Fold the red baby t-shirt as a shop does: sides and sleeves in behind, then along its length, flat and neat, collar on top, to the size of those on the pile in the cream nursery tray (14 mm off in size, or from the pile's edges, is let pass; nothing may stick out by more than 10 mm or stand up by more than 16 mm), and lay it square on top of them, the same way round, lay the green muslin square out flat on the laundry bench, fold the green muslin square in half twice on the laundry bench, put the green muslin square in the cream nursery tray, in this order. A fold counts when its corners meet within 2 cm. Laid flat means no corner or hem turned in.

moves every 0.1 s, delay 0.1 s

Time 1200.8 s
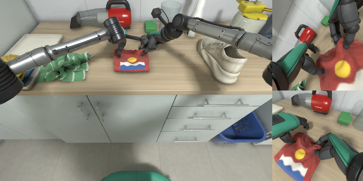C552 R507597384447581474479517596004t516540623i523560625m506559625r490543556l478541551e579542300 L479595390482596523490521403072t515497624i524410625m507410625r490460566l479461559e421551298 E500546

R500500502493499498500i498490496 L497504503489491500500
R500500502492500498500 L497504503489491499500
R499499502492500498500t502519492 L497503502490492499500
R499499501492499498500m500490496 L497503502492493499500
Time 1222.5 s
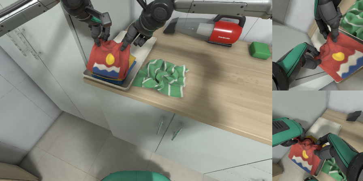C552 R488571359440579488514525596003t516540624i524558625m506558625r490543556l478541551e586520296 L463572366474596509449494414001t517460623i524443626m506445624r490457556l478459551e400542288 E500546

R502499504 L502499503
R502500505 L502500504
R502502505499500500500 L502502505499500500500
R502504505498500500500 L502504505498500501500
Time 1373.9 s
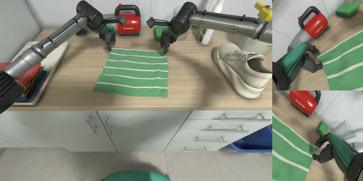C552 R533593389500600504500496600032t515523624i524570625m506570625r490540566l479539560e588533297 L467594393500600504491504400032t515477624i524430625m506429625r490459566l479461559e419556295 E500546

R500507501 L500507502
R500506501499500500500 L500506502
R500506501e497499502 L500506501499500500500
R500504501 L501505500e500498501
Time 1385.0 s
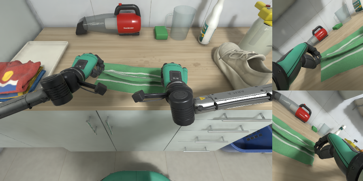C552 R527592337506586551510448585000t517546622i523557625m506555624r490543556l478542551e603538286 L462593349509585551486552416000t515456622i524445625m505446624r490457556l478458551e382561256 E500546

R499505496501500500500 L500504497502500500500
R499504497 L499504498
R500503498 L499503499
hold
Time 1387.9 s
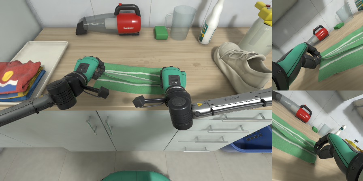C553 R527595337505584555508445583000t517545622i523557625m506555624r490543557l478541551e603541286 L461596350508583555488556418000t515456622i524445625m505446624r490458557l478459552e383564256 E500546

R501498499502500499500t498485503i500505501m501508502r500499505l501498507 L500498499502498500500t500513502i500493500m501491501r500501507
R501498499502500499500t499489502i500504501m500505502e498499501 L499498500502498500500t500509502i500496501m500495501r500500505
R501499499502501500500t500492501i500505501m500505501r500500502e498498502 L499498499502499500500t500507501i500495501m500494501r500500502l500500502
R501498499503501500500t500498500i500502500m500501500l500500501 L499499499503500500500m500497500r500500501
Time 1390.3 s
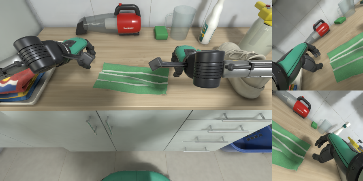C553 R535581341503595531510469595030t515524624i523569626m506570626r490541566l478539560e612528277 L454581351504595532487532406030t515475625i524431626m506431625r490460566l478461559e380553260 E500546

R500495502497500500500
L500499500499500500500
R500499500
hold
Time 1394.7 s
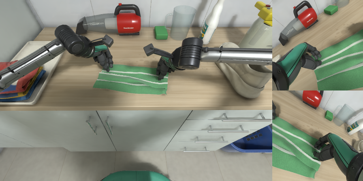C553 R524598348482598502512500599012t515533624i524561626m506561625r490540566l478539559e605533284 L468598360518598497488499401009t514465625i524441625m506441625r490460566l479461560e396562277 E500546

R500500498499500500500t500497500i500503500m500503500 L500500498t501502500i500498500
R499500498t500497500i500503500m500503500 L500500497t501504500i500497500m500497500
R499500497t500497500i500503500m500503500 L499500496t500502500i500498500m500498500
R500500496t500495500i500505500m500505500 L499500496t500506500i500494500m500494500
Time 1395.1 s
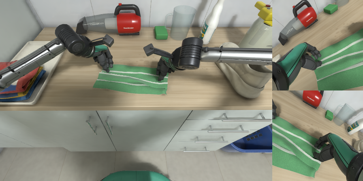C552 R524598347483598501512501599018t515530624i524563625m506563625r490540566l478539559e605533284 L468598360517598496488498401014t515468625i524439625m506439625r490460566l479461560e396562277 E500546

R500500496t500497500i500503500 L500500496501500499500t500502500i500498500m500498500
R500500496t500493500i500506500m500508500 L500500495t500507500i500494500m500493500
R500500496t500497500i500502500m500505500 L499500495t500501500i500499500m500498500
R499500496t500493500i500507500m500510500 L499500495t500506500i500494500m500492500
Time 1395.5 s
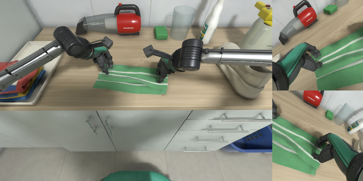C552 R524598346482598501512501599028t515526624i524568625m506569625r490540566l478539559e606533284 L467598358518598496488499401023t515472625i524434625m506434625r490460566l479461560e395562276 E500546

R499500496t500497500i500503500m500506500 L499500496t500501500i500499500m500497500
R500500496t500493500i500507500m500510500 L499500496t500507500i500494500m500491500
R500500497t500497500i500503500m500505500 L500500496501500500500t500502500i500499500m500496500e497496498
R500500497t500493500i500507500m500509500 L500500496t500507500i500493500m500492500
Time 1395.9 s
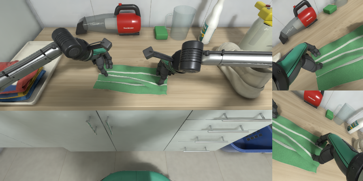C552 R524598344483598502512501599040t515520624i524574625m506578625r490540566l478539559e606533284 L467598356518598497488499401033t515476625i524430626m506427625r490460566l479461560e394562275 E500546

R499500497t500496500i500503500m500504500 L500499497t500502500i500498500m500497500
R499500497t500493500i500506500m500504500 L500500496t500507500i500493500m500496500
R499499497t500496500i500503500m500500501 L499500496t500502500i500498500m500502500
R500499496t500493500i500506500m500504500 L499500496t500507500i500493500m500496500
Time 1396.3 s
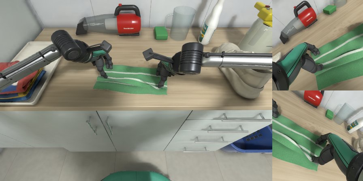C552 R524598343483598502512501599053t515514624i524580625m506584625r490540566l478539559e606533283 L467599355518598497488500401043t515481625i524425626m506421625r490460566l479461560e393561274 E500546

R500500496t500497500i500503500m500501500 L500499496t500502500i500498500m500500501
R500500497t500494500i500506500m500505500 L500500496t500507500i500494500m500494500
R500500497t500498500i500502500m500500501 L499500496t500502500i500499500m500499500
R499500497t500492500i500506500m500506500 L499500496t500507500i500494500m500493500
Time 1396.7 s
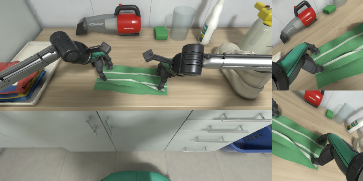C552 R523598342483598501512501599062t515509624i524585625m506587625r490540566l478539559e607533283 L467599353518598498488500401052t515486625i524419626m506419626r490460566l479461560e392561273 E500546

R499500497t500497500i500502500m500502500 L500499496t500502500i500498500m500497500
R500500496t500493500i500507500m500507500 L500499496t500507500i500493500m500491500
R500500497t500498500i500502500m500503500 L499500496t500503500i499497500m500496500
R500500497t500494500i500506500m500508500 L499500496t500508500i499492500m500493500
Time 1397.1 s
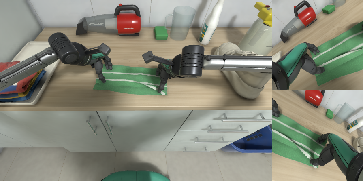C552 R523598340483598502512501599073t515503624i524590625m506592625r490540566l478539559e607533283 L467599351518598497488500401063t515492625i524414626m506413625r490460566l479461560e391561272 E500546

R500500497t500498500i500502500m500505500 L500500496t501504500i500496500m500498500
R500500497t500493500i500507500m499509499 L500500496t501509500i500492500m500493500
R499500497m499507499 L500500497t500512499i500493500m500489500
L500500498t500512499i500491500m500487500
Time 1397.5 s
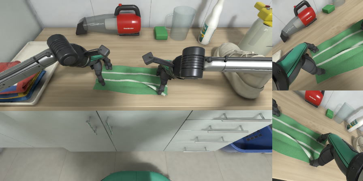C552 R523598339483598502512500599085t515498624i524596625m506599625r490540566l478539559e607533282 L466599349518598497488500401077t515499625i524407626m506407626r490460566l479461560e390561271 E500546

Rm500500501 Li500493499m500489499
Rm501497501 Lt500503499i500495499m500493499
Rm501496501 L500499500m500498499
Rm500496500 Lm500501500
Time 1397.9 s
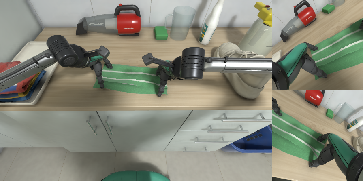C552 R523598338483598502512501599093t515493624i524600625m506603625r490540566l478539559e607533282 L466599349518598497488500401096t515510623i524398626m507393625r490460566l479461560e390561271 E500546

Lm500503500
Rm500497500 Lm500502501
hold
R500499500
R500496500 L500497500
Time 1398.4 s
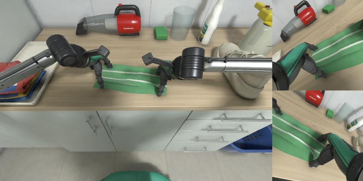C552 R523598338483598501512501599091t515494624i524600625m506599625r490540566l478539559e607533282 L466599349518598497488499401096t515511623i524396625m507394625r490460566l479461560e390561271 E500546

R500493500e501493500 L500493500
R501491500m500501500 L500490500
R500490499 L500490499
R500489500 L500490500
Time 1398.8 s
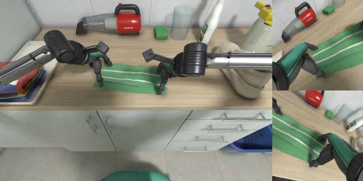C553 R523595338482598501512501599091t515493624i524600625m506599625r490540566l478539559e608531282 L466595349518598497488500401096t515511623i524396625m507395626r490460566l479461560e390560271 E500546

R500490500t500501500i500499500 L500490500m500501500
R500493500 L500492500
R500495500t500503500i500498500m500497500 L499495500t500496501i500503501m500502500
R499497500501500502500t500505501m500498500 L500497500500500499500i500504501m500504500
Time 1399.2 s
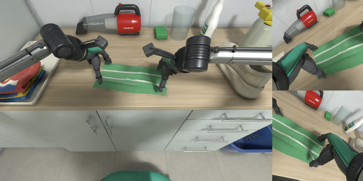C553 R523591338483598501512501599089t515494624i524599625m506599625r490540566l478539559e608530282 L466592349518598497488499401096t515511623i524396625m507395626r490460566l479461560e390559272 E500546

R497498501501500503500t501517502i499492501m500492500r500500498l501501498 L500498500501500498500t500489502m500503500r500500499l500500499
R496499502501500504500t500504500i500496500m500496500r499500500l501500500 L500499500501500497500t500496501i500500499m500501500r499500500l501500500
R494499503502500504500t500501499i500494500m500495500 L500499501500500497500t500495500i500504500m500505500r499500500l501500500
R492499504502500504500t500497499i500498499m500495500r500500501l500500501 L502499502500500497500i500509500m500510500r500500501l500500501
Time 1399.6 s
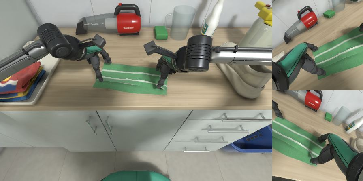C553 R522591339478597503512500599073t515505625i524593626m506593625r490540565l479539559e608530281 L466591349521598498488501401089t515503625i524400625m506398626r490460566l479461559e389559271 E500546

R491499505501499503500t500504499i500495499 L502499502500500497500t500495500i500507500m500511500
R490500505502499504500t500504500i500496500m500495500 L502500502500500497500t500491500i500509500m500511500
R488500506502500504500t500506500i500493500m500495500 L502499502501500497500t500494500i500505500m500506500
R487499506502500504500t500505500i500494500m500495500 L503499502501500497500t500490500i500509500m500505500l500500499
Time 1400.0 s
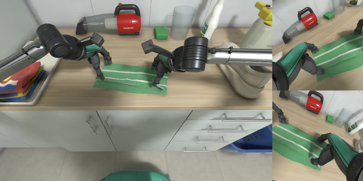C553 R517591341472596505511498599066t515506624i524588625m506587625r490540566l479539559e607532282 L468591350525597498488501401070t515496625i524410626m506411626r490460567l479461560e389559270 E500546

R486499507502500504500t500507500i500493500m500493500 L502499502500500497500t500490500i500506500m500507500
R487500507502500504500t500510500i500495500 L502499502500500497500t500490500i500509500m500505500
R487500506502500504500t500511500i500493500m500493500e493500506 L503500502501500497500t500491500m500507500
R488499506502500504500t500510500m500495500 L503500502501500497500t500492500i500510500m500505500
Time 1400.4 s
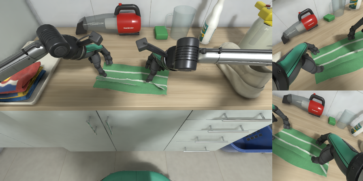C553 R511590344467594508511496599050t515515625i524580625m506580625r490540566l479539559e604533285 L469590351529596499488503401052t515485625i524419626m506418626r490460567l478461559e389560270 E500546

R489499506502500504500t500504500i500493500m500493500 L502499502500500497500t500496500i500506500m500508500
R489500505501500504500t500503500i500493500m500493500 L502500502500500497500t500497500i500506500m500511500
R491500505501500504500t500505500i500493500m500493500 Lt500494500i500506500m500507500
R493500504502500503500t500509500m500495500 L501500501501500498500t500490500i500506500m500506500
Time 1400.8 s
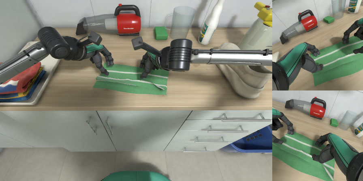C552 R506590347461592510511494599035t515522625i524571625m506572625r490540566l479539559e601534288 L470591352534594500488504401037t515480625i524427626m506428626r490460567l478461559e389560270 E500546

R494499503502500503500t500506500i500494500m500493500 L501499501501500497500t500493500i500508500m500506500
R496499502502500503500t500504500m500495500 L500500500500500497500t500495500i500506500
R498500501501500503500t500504500i500495500m500495500 L500500500500500498500t500495500i500506500m500506500
R499501500501500502500t500504500i500495500m500495500 Lt500495500i500506500m500506500
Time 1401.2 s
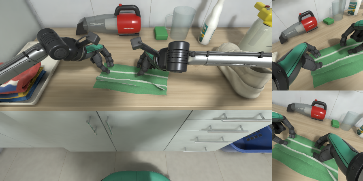C552 R503590349457590512512492599021t515529625i524565625m506565625r490540566l479539559e600536288 L470591352537593500488505401021t515471625i524436626m506435626r490460567l478461559e389561269 E500546

R500501500t500505500i500495500m500495500 L501500500500500499500t500495499i500503499m500503499r500500499
R500502500500500501500t500508498i499496499m500496499r500500499 L500502500t501483494i499509497m500509496r500500497l501500499
R500502500t501519493i499491497m499491496r500500497l500500498 L500503500t500498500i500501500m500502500r500500499l501500500
R500502500t499500500i500499500m500499500r499500500l500500501 L500502500r500500501
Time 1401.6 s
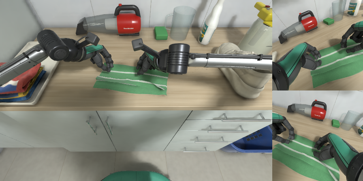C552 R503591349456589512512492599008t515536624i523559625m506559625r490540566l479539559e601537288 L470591353538593500488505401001t516460622i523443624m506443624r490460565l479461559e389561269 E500546

R500502500m500502501r500500501l500500501 L500502500l500500501
Lr500500501
R500501499t500496501
hold
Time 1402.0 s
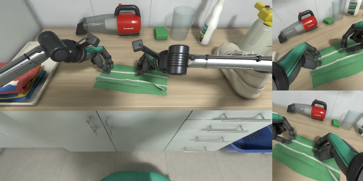C552 R503592349456589512512492599009t514535624i523559625m506559625r490540566l478539560e601537288 L470592353538593500488505401008t515465625i524441626m506442626r490460566l479461560e389561269 E500546

Ri500501500 L500500499
R500502500501500500500 L500502499
R500504500 L500505500501500500500
R500506500501500500500 L500506500
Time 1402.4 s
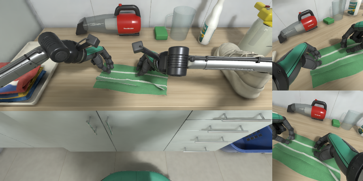C552 R503593349456589513512491599010t515535624i523559625m506560625r490540566l479539560e601538288 L470593353538593500488505401008t515465625i524441626m506442626r490460566l479461560e389561268 E500546

R500506500 L500506499501500500500
R500506499501500500500 L500505499
R500505499 L501505500501500500500
R500505499501500500500 L500506500
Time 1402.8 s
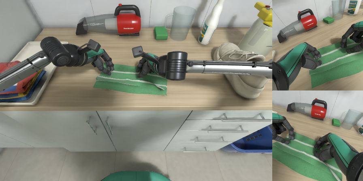C552 R503596349456589514512490599010t515535624i523560625m506560625r490540566l479539560e601540288 L470596352538593502488507401008t515465625i524441626m506442626r490460566l479461560e389562267 E500546

R500506500 L500506500
R500506500501500500500 L500506500501500499500
R500505500502500500500e499500501 L500505499
R500503499e499499501 L500503499
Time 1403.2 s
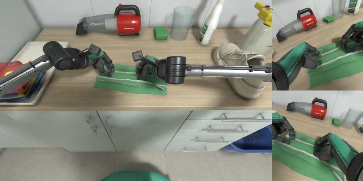C552 R503598349456588516512488599010t515535624i523560625m506560625r490540566l479539560e600541288 L470598352539592503488508401008t515465625i524441626m506441626r490460566l479461560e389563267 E500546

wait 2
Lm500499500
hold
L500500500
Rm500499500 Lm500499500
R500501500
Rt500499500 Lt500501500m500499500
L500501500
Rt500498500i500501500m500501500 Lt500502500i500498500m500498500
R500501499499500500500m500501501
R500501499498500500500t500497500i500503500m500504501 L500501499499500501500t500502500i500498500m500497501
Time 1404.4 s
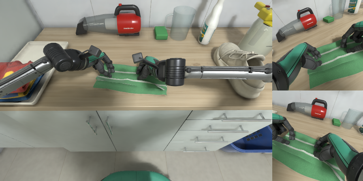C552 R503598349456588517512487599011t515534624i523560625m506560625r490540566l479539560e600541288 L470599352539592503488508401010t515466625i524441626m506441625r490460566l479461560e389564266 E500546

R500501498498500500500t500497500 L500500498t500503500i500497500m500495501
R499502498498500500500t500497500i500503500m500504500 L500500498499500500500t500504500i500498500
R499502498498500500500t500496500i500504500m500506500 L499501498498500500500t500505500i500496500m500492501
R499501497497500500500 L499501497t500502500i500498500m500495501
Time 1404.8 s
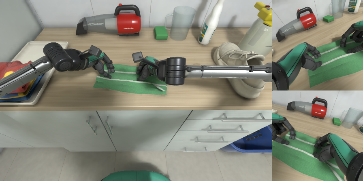C552 R503598348456589515512490599017t515531624i524563625m506563625r490540566l479539560e600541288 L470599352538592502488507401016t515468625i524438626m506437625r490460566l479461560e388563267 E500546

R500501497t500493501i500505501m500508501 L499501497499500500500t500506500i500494500m500490501
R500501497498500500500t500493501i500503500 L500501497499500500500t500502500i500498500m499494501
R500501497498500500500t500488501i500506500m500509501 L500501496t500507500i500493500m499489500
R500501497t499493500i500502500m500505501 L499501497499500500500t500502500i500498500m500494501
